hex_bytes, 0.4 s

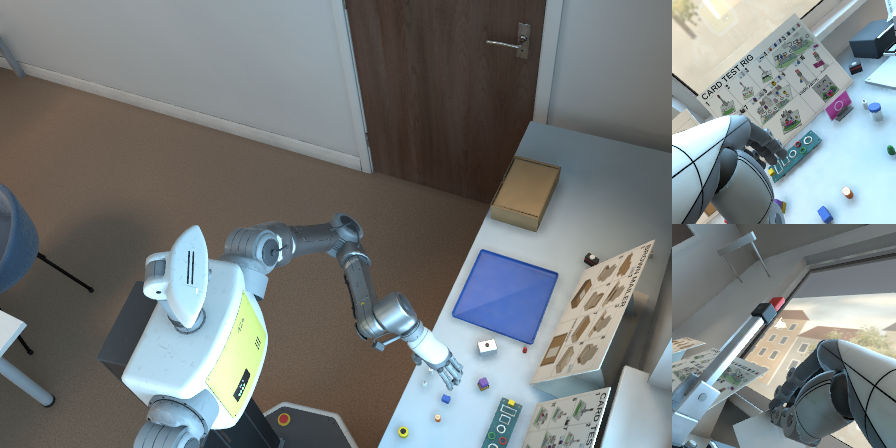R -79 1646 120, 80 48 36, 43 -88 20, 0, tips 18 47 132, 25 56 135, 6 56 134, -11 51 130. L 4 1624 715, 3 100 -2, -79 4 61, 89, tips 10 1 134, 25 -104 136, 7 -104 135, -11 -104 131. Base. Camera 2587, -12 79 60, 99 15 0

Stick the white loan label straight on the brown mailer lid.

89B97D5F676484A922FFF7F37FF801800800800800800800800800800800800800800800800241800800800800800800800800800800800800800800800
